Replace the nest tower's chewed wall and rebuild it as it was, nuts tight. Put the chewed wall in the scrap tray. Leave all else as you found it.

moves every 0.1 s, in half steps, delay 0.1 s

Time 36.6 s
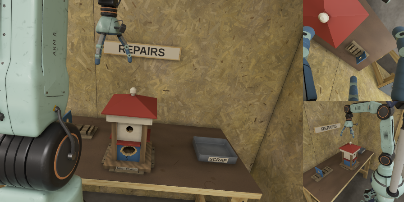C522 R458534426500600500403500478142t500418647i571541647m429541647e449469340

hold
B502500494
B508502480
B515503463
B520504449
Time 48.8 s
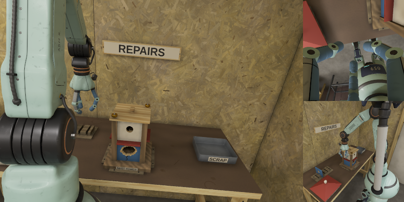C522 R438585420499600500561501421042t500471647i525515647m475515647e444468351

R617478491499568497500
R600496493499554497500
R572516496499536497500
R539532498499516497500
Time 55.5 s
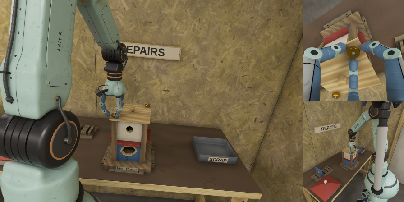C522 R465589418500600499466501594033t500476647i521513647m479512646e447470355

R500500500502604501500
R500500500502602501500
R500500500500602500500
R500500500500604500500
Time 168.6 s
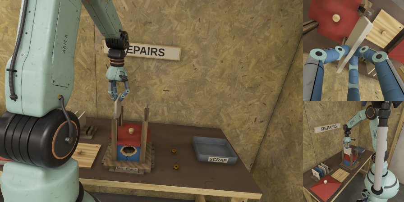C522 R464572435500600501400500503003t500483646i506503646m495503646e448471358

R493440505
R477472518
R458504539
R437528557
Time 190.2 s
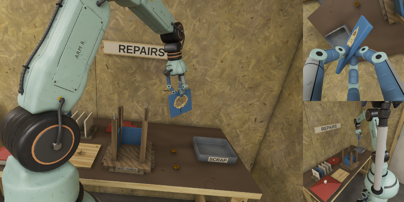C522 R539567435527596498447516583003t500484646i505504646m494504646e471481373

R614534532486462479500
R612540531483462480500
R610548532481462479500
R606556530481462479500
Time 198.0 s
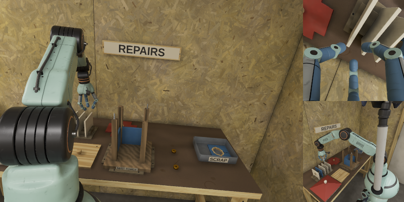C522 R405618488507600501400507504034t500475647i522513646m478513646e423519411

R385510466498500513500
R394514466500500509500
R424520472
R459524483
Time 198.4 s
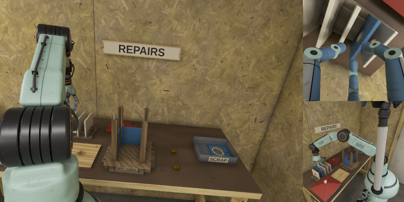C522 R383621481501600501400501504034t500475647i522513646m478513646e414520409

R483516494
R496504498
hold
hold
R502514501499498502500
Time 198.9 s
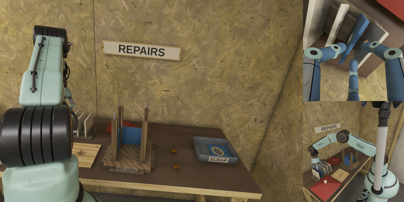C522 R381623480501600501400501504034t500475647i522513646m478513646e413521409

R503526499
R501532498499498502500
R500528500
R500518500
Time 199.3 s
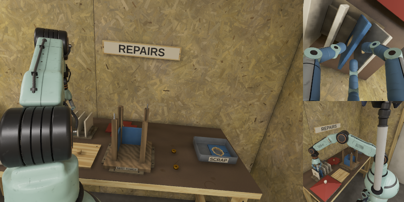C522 R381629479500600500400500503034t500475647i522513646m478513646e413524410

R500506500
hold
hold
Rt500505500i496498500m504498500
hold
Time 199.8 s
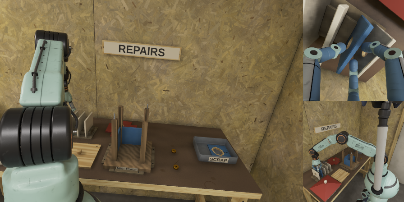C522 R381630479499600500400499503034t500476647i522513646m478513646e413524410

Rt500505500m504498500
Rt500505500i496498500m504497500
Rt500505500i496498500m504497500
Rt500505500i496498500m504497500
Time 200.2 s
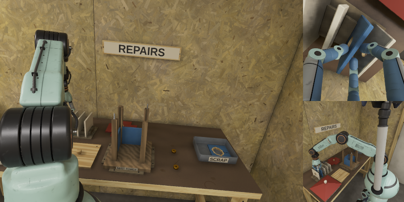C522 R381630479499600500400499503022t500483647i517510646m483510647e413524410

Rt500505500i496498500m504498500
Rt500503500i496497500m504498500
Rt500499500i496497500m500500499
Ri496497500m499500500
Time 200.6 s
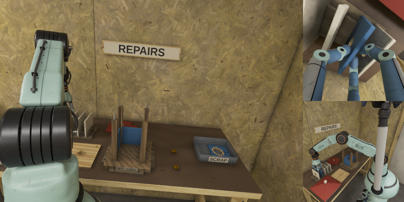C522 R381630479499600500400499503014t500486647i513508647m487508647e413524410

Ri495496500
Rt500501499i495496499m499500500
Rt500502499i499498499m501499500
Rt500509496i493495495m508495496
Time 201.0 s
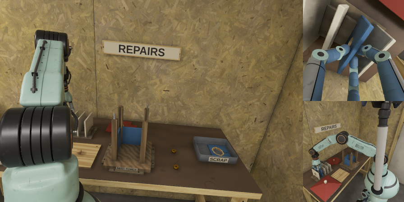C522 R381630479499600500400499503013t500484647i509506647m486508647e413524410

Rt500514493i486491490m516491491
Rt500518491i481487486m519489488
R500488500i485487489m513490491
R500468500i487487489m510490492
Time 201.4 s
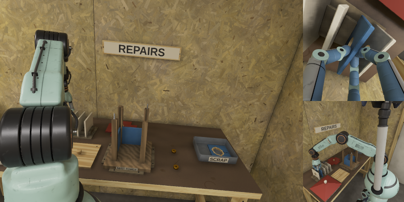C522 R381630479500600500400500503004t500486646i505506645m493506644e413524410

R500446500
R500426500
R500416500
R501414498t500517491i488486490m510490493
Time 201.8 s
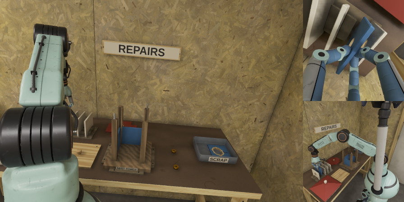C522 R381616480499600500400499503004t500486646i505506645m493505644e414516407

R507408495500508500500
R517398489500520500500
R536396478498532499500i489485490m509490493
R553402467499538497500
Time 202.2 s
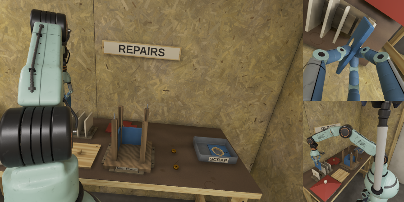C522 R385592477499600500401499516004t500486646i505505645m493505644e418504400

R568414459499542497500
R578426453497542496500
R586438447497544496500i490484490m508489493
R592448444499544497500
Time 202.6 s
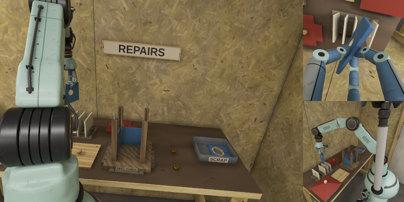C522 R400577468501600500410501543004t500486647i505505645m493505644e428488388

R595456441499542497500
R595462441497542496500
R595466441497542496500
R598470440500544496500t500518490i491484491m507490494
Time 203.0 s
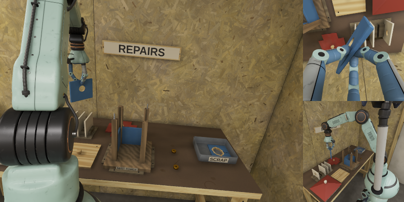C522 R420568456503600499428503570004t500486647i505505645m493505644e438477373

R602474438500544496500
R602478438500544496500
R604480439500544496500
R604482439500542496500i492483491m506490495
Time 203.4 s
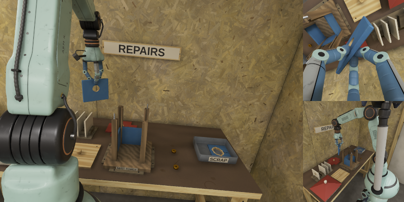C522 R442562442504600499455503589004t500486647i505505645m493505644e444471359

R602486438500542496500
R601490439500544496500
R600496441500542496500
R600504441500536496500
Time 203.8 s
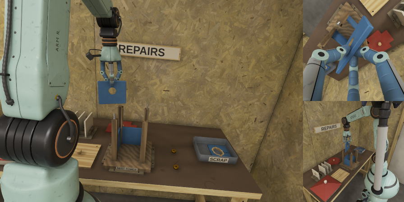C522 R465559429506600498487503599004t500485647i505504645m493505644e446468348

R581516452499526497500t500519489i493484491m505490495
R551530470499514497500
R524538488
R508536497
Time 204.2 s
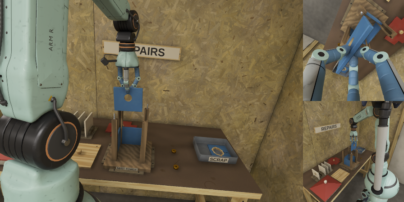C522 R480564420507600497503503600004t500485647i505504645m493504644e446468347

R501528498
R500512500m504489495
hold
hold
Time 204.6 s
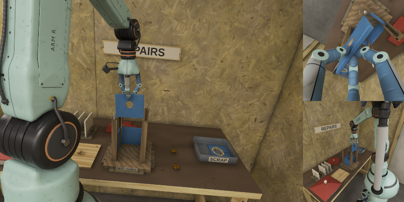C522 R480568419507600497503503600004t500485647i505504645m492504644e447468348

R503502499
R505504498500498500500
R505508498
R503510499t500520489i494485492m503489496
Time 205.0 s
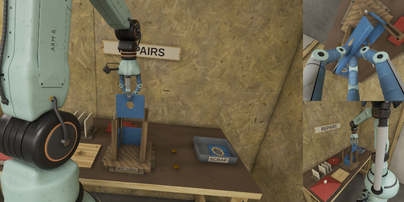C522 R481569419507600497502503600004t500485647i505504645m492504644e447468349

R500512500
R498512499
R497506501
R495504502
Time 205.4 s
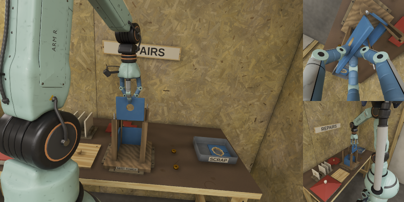C522 R481572419507600497502503600004t500485647i505504645m492504644e447468350

R496506500
R498508499
R500508500
R502510501
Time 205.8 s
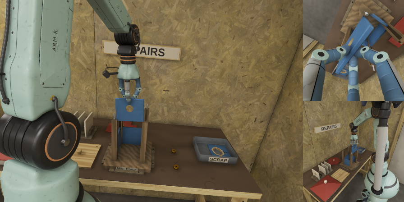C522 R480573419507600497502503600004t500485647i505504645m492504644e447468350

hold
hold
hold
R504514500498500504500t500521488m503489495
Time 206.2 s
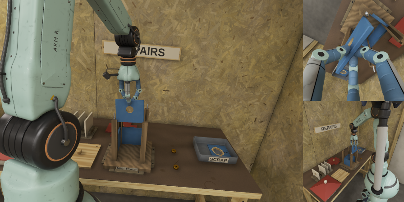C522 R480574419507600497502503600004t500485647i505504645m492504644e448469351

R509528500498500508500
R509536500500500509500
R504542500
R503556499503500504500
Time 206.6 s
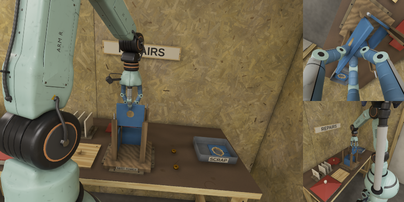C522 R482582419502600496502504600004t500485647i505504645m492504644e450470356

R501570498505500503500
R500578500505500503500
R500582500504500502500
R500582500
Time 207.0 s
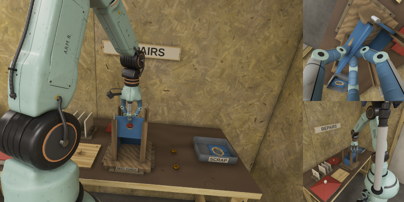C522 R482599419500600499502501600004t500485647i505504645m492504644e455474365

R500580500503500499500
R500580500
R500580500
R499572502
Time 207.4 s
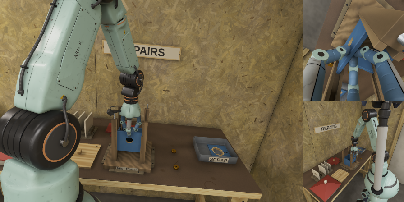C522 R482619419500600500502500600004t500485647i505504645m492504644e460481377

R499560502
R500540500
R500522500
R500510500
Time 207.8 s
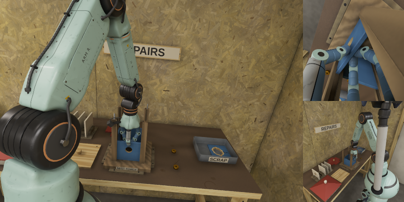C522 R482626419500600500502500600004t500485647i505504645m492504644e463486384

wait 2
Rt500511495i496494497m502495498
Rt500499500i499500500m501500500
Rt500498500i502501500m498501500
Rt500496500i504501500m496501500
Rt500491499i514507500m490505500
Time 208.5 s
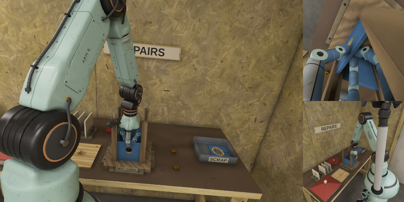C522 R482627419500600500502500600009t500482647i507506645m491506644e463486384

Rt500487500i519509501m486508502
Rt500492500i514507501m489506502
Rt500498500i507503501
Rm497502501
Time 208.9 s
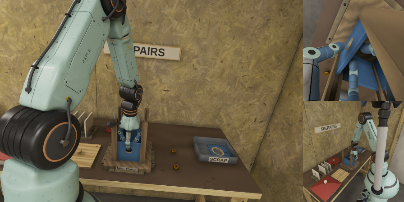C522 R482627419500600500502500600037t500471647i522513646m479512646e463486384

hold
R500488500
R500464500
R501440498
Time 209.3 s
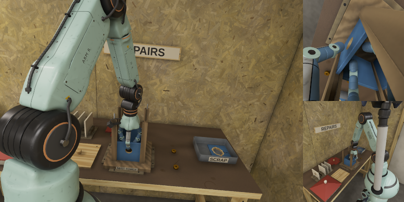C522 R482625419500600500502500600038t500473646i523514646m477513647e462484382

R501422498
R500414500
R500410500
R500410500
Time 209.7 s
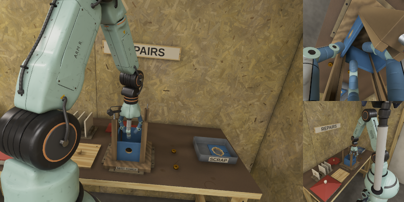C522 R482605419500600500502500600038t500473646i523514646m477514647e456476369

R500412500
R497426510
R493446526
R488460554499506502500
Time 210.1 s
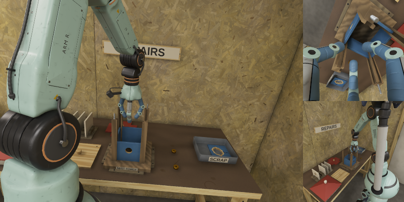C522 R481588422501600500502500600038t500473646i523514646m477514647e452471360

R477468589499512502500
R472476611500516500500
R470484620500516500500
R469494621500516500500
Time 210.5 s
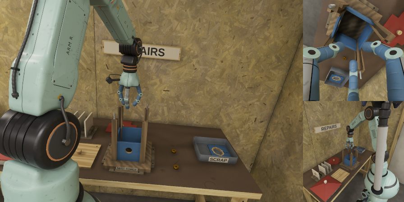C522 R476583441500600500511500599038t500473646i523514646m477514647e453477372

R471504622502518501500
R472516620502518501500
R472532616502518501500
R473550610503518499500
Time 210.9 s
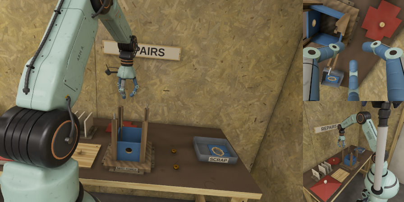C522 R469586470500600499526501597038t500473646i523514646m477514647e454491392

R476570600503518499500
R478590586502518501500
R484606570502518501500
R489614553504518500500
